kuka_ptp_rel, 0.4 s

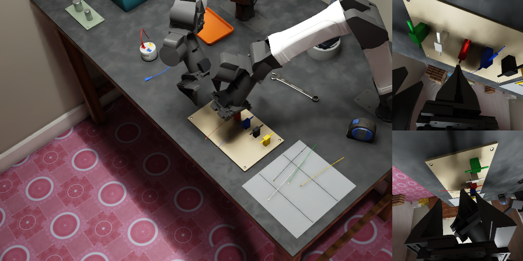R joints 26 29 76 57 58 -58, 440 -47 895, 0 59 -81, -100 1 0, 75. L joints 36 23 97 30 98 37, 426 27 848, 48 -18 -86, 0 98 -20, 1. Camera 947 675 1933, -32 -50 -81, -77 63 -9

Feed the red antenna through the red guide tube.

L: PTP_REL {A1 0.61, A2 -1.17, A3 1.87, A4 -0.66, A5 0.57, A6 0.56}
L: GRIP(0.2)
